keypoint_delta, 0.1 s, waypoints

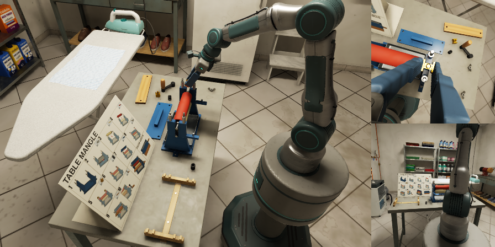R 34 700 985, -45 89 9, 20 0 98, 24. Base. Camera 919, 1 71 71, 100 -2 0

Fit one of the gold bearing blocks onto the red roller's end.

R500530500506500523496499477
